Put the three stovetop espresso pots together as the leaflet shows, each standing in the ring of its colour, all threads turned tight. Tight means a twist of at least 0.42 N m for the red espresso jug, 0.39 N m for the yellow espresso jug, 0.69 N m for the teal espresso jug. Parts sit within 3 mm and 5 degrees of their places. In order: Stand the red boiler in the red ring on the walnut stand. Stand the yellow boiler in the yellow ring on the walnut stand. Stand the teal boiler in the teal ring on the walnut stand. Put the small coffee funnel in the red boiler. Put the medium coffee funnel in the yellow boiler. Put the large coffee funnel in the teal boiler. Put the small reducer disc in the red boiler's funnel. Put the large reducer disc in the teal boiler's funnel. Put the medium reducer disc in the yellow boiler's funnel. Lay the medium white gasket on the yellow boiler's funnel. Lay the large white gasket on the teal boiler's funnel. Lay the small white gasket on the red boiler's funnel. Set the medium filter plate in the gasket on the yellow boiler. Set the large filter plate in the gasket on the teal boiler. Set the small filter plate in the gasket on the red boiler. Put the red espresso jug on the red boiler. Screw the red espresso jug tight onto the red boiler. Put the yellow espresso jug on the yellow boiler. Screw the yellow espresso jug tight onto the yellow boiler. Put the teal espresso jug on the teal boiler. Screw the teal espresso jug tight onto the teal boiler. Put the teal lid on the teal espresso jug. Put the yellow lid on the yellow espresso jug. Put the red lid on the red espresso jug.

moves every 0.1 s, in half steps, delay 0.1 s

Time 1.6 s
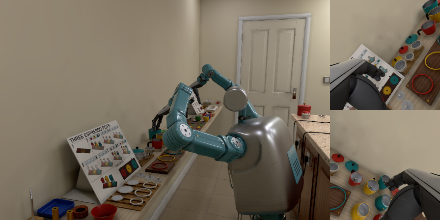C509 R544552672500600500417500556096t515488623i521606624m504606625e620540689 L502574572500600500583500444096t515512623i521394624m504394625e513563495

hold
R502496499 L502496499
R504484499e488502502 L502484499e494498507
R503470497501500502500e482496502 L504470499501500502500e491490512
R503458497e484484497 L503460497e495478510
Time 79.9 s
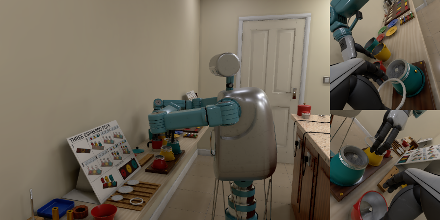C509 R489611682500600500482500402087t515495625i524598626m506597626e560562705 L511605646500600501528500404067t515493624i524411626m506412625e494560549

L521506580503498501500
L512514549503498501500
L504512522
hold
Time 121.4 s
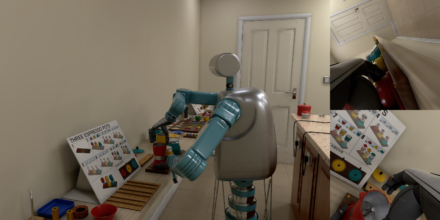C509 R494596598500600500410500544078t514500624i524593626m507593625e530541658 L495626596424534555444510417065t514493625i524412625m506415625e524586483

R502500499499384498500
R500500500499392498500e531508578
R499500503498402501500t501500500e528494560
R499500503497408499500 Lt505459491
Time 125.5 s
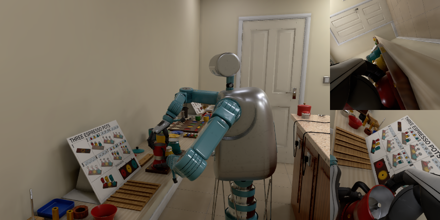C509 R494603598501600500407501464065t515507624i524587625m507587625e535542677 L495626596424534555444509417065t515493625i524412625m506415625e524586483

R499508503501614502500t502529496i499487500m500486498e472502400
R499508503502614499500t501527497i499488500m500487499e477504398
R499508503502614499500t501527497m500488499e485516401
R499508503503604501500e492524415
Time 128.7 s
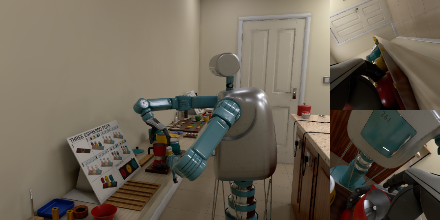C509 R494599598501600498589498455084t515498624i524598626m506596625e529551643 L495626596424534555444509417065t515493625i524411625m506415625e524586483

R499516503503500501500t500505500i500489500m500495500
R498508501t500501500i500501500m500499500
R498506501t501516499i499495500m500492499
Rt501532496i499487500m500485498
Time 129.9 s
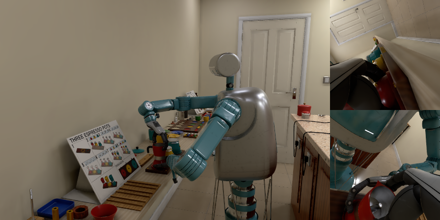C509 R494603598500600501555501416065t515508624i525587625m507588625e530553658 L495626596424534555444509417065t515493625i524412625m506415625e524586483

R499502503498606501500t502523498i498489500m499487499e534474598
R498504501498596501500t501521498i499490500e527446567
R498504501498588501500m500488499
R499504503498580501500t501526497i499488500m500486498
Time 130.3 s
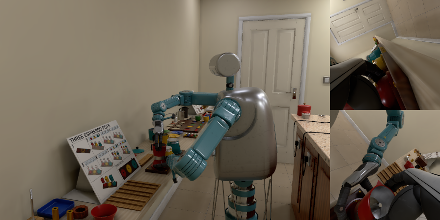C509 R494603598500600501482501402065t516507624i524588625m506588625e536547678 L495626596424534555444509417065t515493625i524412625m506415625e524586483

R499504503500572500500t501530496i498486500m500484498
R501504502499566498500t502533494i498484499m500482497e502460493
R501506502499572498500t502534494i498483499e497508497
R499506503502582499500e491538493
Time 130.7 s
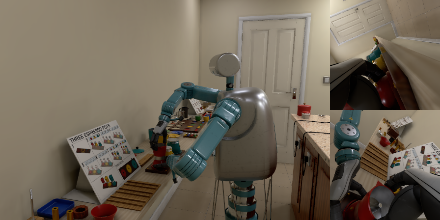C509 R494603598501600500435500424065t516508624i524587626m506588625e538535680 L495626596424534555444509418065t514493625i524412625m506415625e524586483

R497504503501592502500
R498504501501602502500t501532495i498484499
R498506501502610499500t501530495i498485499m499483497
R497504503502614499500t501529496i498486499m499484498e470510407
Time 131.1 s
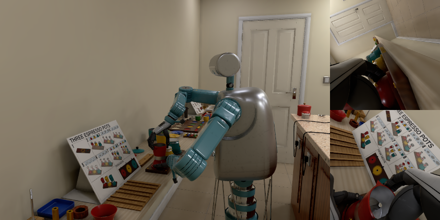C509 R494603598501600499401500484065t516508624i524587626m507588625e535541675 L495626596424534555444509417065t514493625i524412625m506415625e524586483

R497504503503614501500t501528496i498487499m500485498
R499506503503614501500t501527496m500486498
R499506503503610501500t501527497i499488500
R499504503502594499500t501527497i499489500m500487499
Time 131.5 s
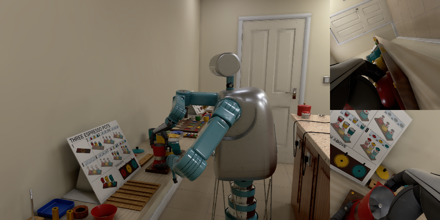C509 R494604598500600499422501562065t516507624i524586625m506587625e529544656 L495626596424534555444509417065t514493625i524412625m506415625e524586483

R501504504502572499500t501519499i499493500m500491499
R499504504502540499500t500506500i499498500m500497500
R499498504502510499500t501500500i500501500m500501500
R501482502502484499500t500499500i500502500m500502500
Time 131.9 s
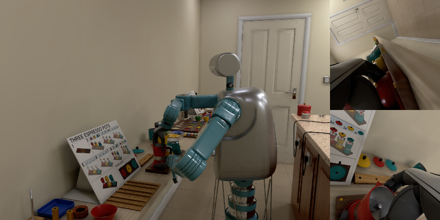C509 R494604598500600499454501589067t515505624i524586626m506587625e529549644 L495626596424534555444509417065t514493625i524412625m506415625e524586483

R500468500502460499500t500499500i500503500m500503500 Lt506459491
R500464500500428500500t499499500i500502500m500503500
R501474502500402500500t499495500i500506500m500506500e507460583
R501488502500390500500t499491500i500510500m500510500e514468597
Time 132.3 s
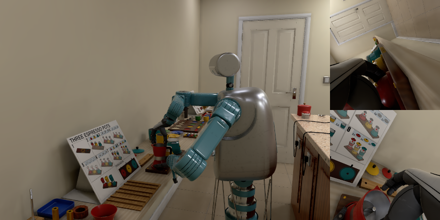C509 R494598598500600500423500564073t516502624i524590626m506590625e529545650 L495626596424534555444509417065t515493625i524412625m506415625e524586483

R502496499500386500500t499493500i500507500m500507500e521482599
R502500499500386500500t500497500m500503500
R501500502499388498500t500501500
R500500500497396499500
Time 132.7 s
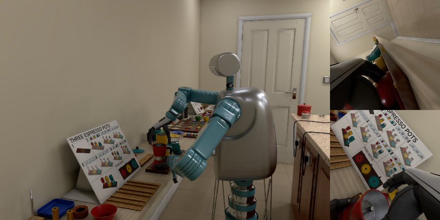C509 R494597598500600501401500485089t515495624i524598626m506598625e533540671 L495626596424534555444509417065t515493625i524412625m506415625e524586483

R498500501497402499500e524498553
R498500501498408501500
R496500499498416501500
R497500499497420499500
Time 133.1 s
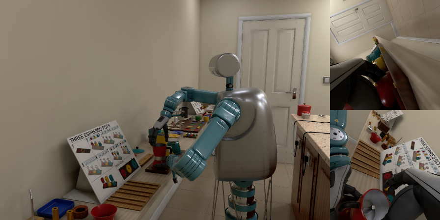C509 R494597598499600501435500424087t515496624i524598626m506598625e538541683 L495626596424534555444509417065t515493625i524411625m506415625e524586483

R498500501499418498500
R498500501500414500500e484558468
R497502499500408500500
R498502501500398500500
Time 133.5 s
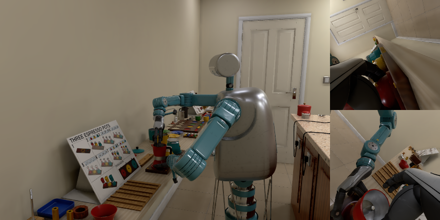C509 R494597598500600500492500400087t515496624i524598626m506598625e537550680 L495626596424534555444509417065t515493625i524412625m506415625e524586483

R500504500501398502500
R501512497501420502500
R499522498502448499500t500505500i500496500m500495500
R498530501502476499500t500511500i500491500m500490500
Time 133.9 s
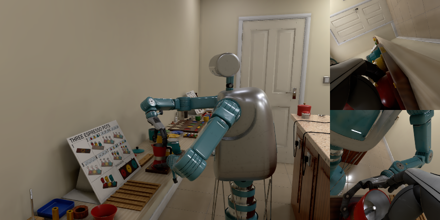C509 R494598598500600499554499416087t515496624i524598626m506598625e531555664 L495626596424534555444509417065t515493625i524411625m506415625e524586483

R498530501t500512500i500489500m500488500
R500520500t500511500i500489500m500489500e500502500
R500510500501500502500t500505500i499499500m500498500
R499506503t501521499i499494500m500492499
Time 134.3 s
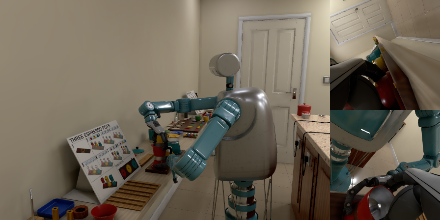C509 R494603598500600499559499419068t515505624i525588626m506588625e530557660 L495626596424534555444509417065t515493625i524411625m506415625e524586483

Rt502536495i498486500m500485498
Rt503538494i499483500m500482497
Rt503540491i498478498m500478496
R500504500502508499500
R500504500502526499500
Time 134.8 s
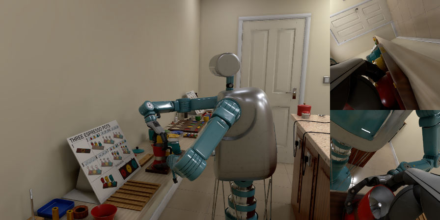C509 R494603598500600499559499419065t515509625i524589626m506589625e530557660 L495626596424534555444509417065t515493625i524411625m506415625e524586483

R501506502500552500500
R501506502501584502500
R501506502500600500500e530488589
R501506502500598500500
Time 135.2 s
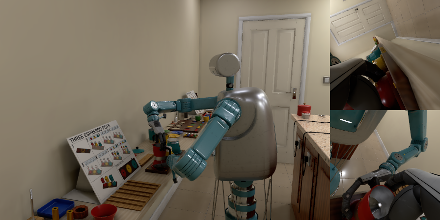C509 R494603598500600500526501403065t514508624i524588625m507588625e534558671 L495626596424534555444509417065t515493625i524412625m506415625e524586483

R499508503500594500500
R499508503500588500500
R501508502499584498500e509482518
R501510502499586498500e501496502
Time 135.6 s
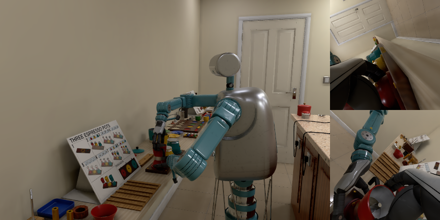C509 R494603598500600501458500409065t515508624i524588625m507588625e538551683 L495626596424534555444509417065t515493625i524412625m506415625e524586483

R501510502500590500500
R498510501500596500500
R498510501500604500500
R499510503500610500500e471512426
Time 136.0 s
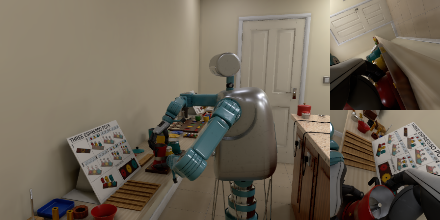C509 R494604598500600500411500454065t515508624i524587625m507588625e537550680 L495626596424534555444509417065t515493625i524412625m506415625e524586483

R499510503500612500500t504541491e470512411
R497510503502612499500e474518401
R497512503502612499500e482522398
R499512503502612499500e488500402
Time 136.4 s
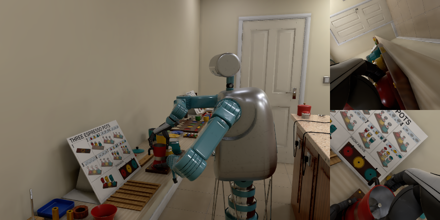C509 R494604598500600499405501532065t515507624i524587625m507587625e531553662 L495626596424534555444509417065t515493625i524412625m506415625e524586483

R499512503502614499500e493486405
R499512503502612499500e499472409
R499512504502588499500e503472433
R502510506500556500500t511541492i497482499m498479497e503482461
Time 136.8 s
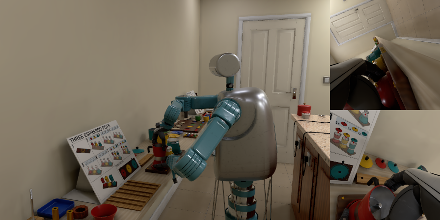C509 R494604597500600499459501591064t510508624i525586625m508588625e529550642 L495626596424534556444509418065t515493625i524412625m506415625e524586483

R504510505500532500500t516541492e503496480
Rt520541492m496478496
hold
Rt522542491
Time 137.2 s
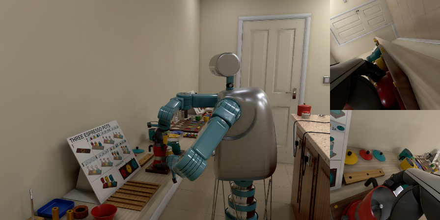C509 R494604597499600500482500598064t505508623i527585625m509588625e529546637 L495626597425534556443509418065t513493625i524412625m506415625e524586483

hold
R501508504499500498500t522542491i494482499
R501504504500490500500t518537494i495484499m498481497
R501504504500492500500t507516500i498493500m499492500
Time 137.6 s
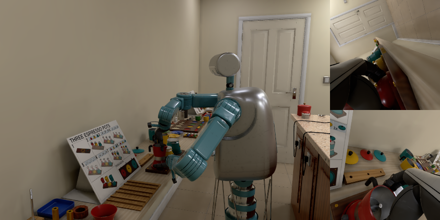C509 R494604597500600500479500598064t509508624i527586625m507588625e529546637 L495626597425534557443510419065t514493625i524412625m506415625e525586483

R501502504500498500500t496500500i501500500m501501500
R499502504500502500500t496499499i501501500m501502500
Rt497500499i500502500m501503500 Lt507458490
Rt498500500i500502500m500503500
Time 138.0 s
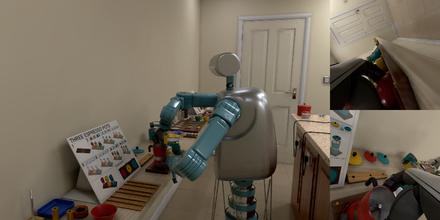C509 R494604598500600500472500596069t509504624i527587626m508589625e529546639 L495626597425534556443510418065t514493625i524412625m506415625e525586483

R500502500t499498500i500504500m500505500
Rt503491500i499509500m499509500 Li497522499
Rt507489500i498510500m499510500
Rt507493501i498506500m499506500
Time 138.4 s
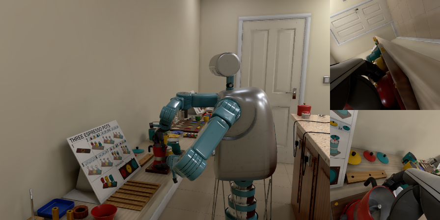C509 R494604598500600500474500596078t508501623i527592626m508594625e529546639 L495626597424534555444509418065t515493624i524412625m506415625e524586483

Rt504499501i498501500m499500500
R500498500t502503501m500497500 L500500500502496499500
R500492500m500497500 L500500500501490502500
R499486503 L502500499500488500500t503477498i499513500m500511499
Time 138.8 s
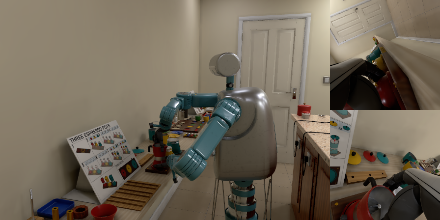C509 R494604598500600500474500596089t514494624i524597626m506599625e529546639 L495626596423534554445509417065t515493624i523411626m506415625e524586483

R499478503 L501500497t500498500i500501500m500501500
R499478503 Lt499501500i500499500m500499500
Lt500501500i500499500m500499500
R500498500 Lt500501500i500498500m500498500
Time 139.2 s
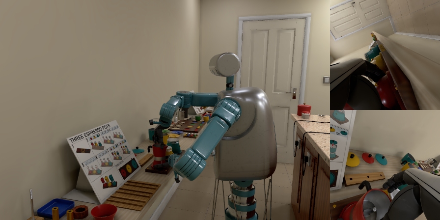C509 R494600598500600500474500596087t515496625i524597626m507597625e529544640 L495626596421534550450509414068t515495624i523410626m506413625e524586483

R500500500 Lt500502500i500498500m500498500
Lt500508499i500492500m500492500
Lt500511500i500488500m500488500
Lt500512500i500489499m500486500
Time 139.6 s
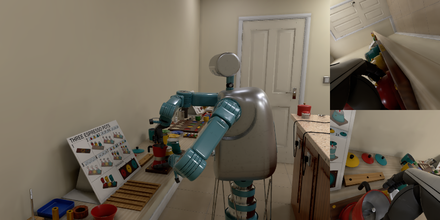C509 R494600598500600500474500596087t515496625i524597626m507597625e529544640 L495626596421534550450509414079t515500624i523403626m506408626e524586483

Lm501492500
Lt500502500i500497500
R500490500t500495500i500505500m500506500 L507496495497502503500i501500500
R500472500e502470499 L520490486491506505500i500502501
